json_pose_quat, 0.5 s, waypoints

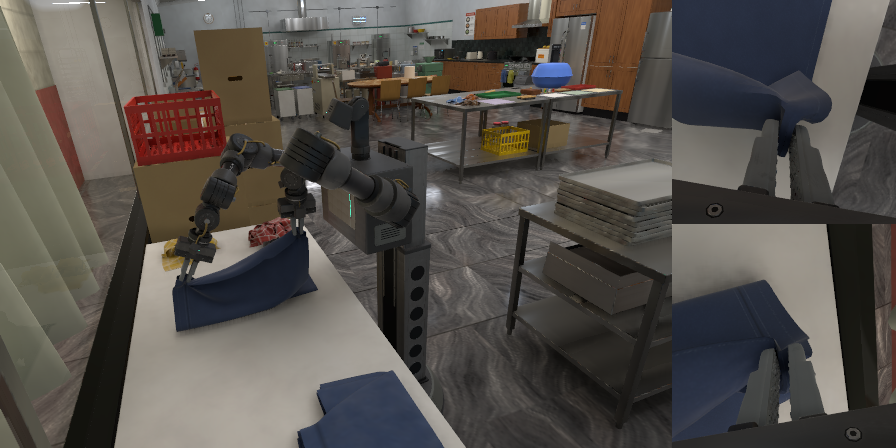R 671 6 966, 46 -5 -89, 88 -8 46, 10. L 312 44 1052, -2 -24 -97, -100 9 0, 11. Base. Camera 695 1230 1604, -37 -84 -40, -90 42 -5
{"right": {"position": [0.671, 0.006, 0.966], "rotation": [0.178, 0.717, 0.655, 0.157], "gripper": 0.010}, "left": {"position": [0.312, 0.044, 1.052], "rotation": [0.089, 0.671, -0.732, 0.081], "gripper": 0.011}, "base": [0.000, 0.000, 0.000]}

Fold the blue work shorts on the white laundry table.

{"right": {"position": [0.667, -0.035, 0.936], "rotation": [0.175, 0.726, 0.654, 0.120], "gripper": 0.005}, "left": {"position": [0.307, -0.012, 1.009], "rotation": [0.150, 0.662, -0.722, 0.135], "gripper": 0.005}}
